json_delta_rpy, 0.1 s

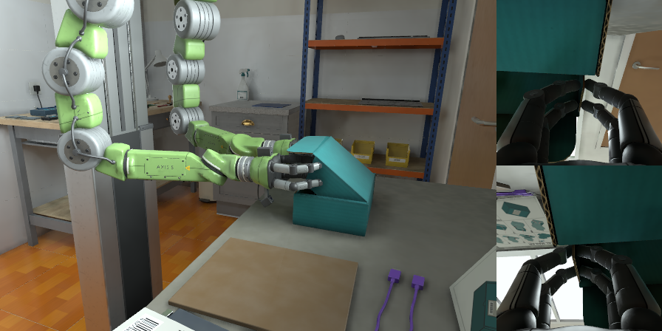R 544 -106 973, 100 -2 7, 2 100 5, 0, tips 18 -11 144, 18 2 139, -18 6 142, -18 -8 142. L 530 104 969, 100 2 5, -2 100 -4, 4, tips 18 14 145, 18 -6 140, -18 -10 143, -18 11 143. Base. Camera 682 -833 1189, -37 89 -27, 92 38 1

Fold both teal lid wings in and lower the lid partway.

{"left": {"position": {"x": -13.3, "y": 2.8, "z": -0.6}, "rotation": {"roll": 0.5, "pitch": 1.1, "yaw": -0.4}, "grip": 0.06, "thumb": {"thumb_x": 0.0, "thumb_y": 2.1, "thumb_z": 1.1}, "index": {"index_x": 0.0, "index_y": -6.2, "index_z": 3.5}, "middle": {"middle_x": 0.0, "middle_y": -4.6, "middle_z": 2.0}, "ring": {"ring_x": 0.0, "ring_y": 4.8, "ring_z": 2.0}}}
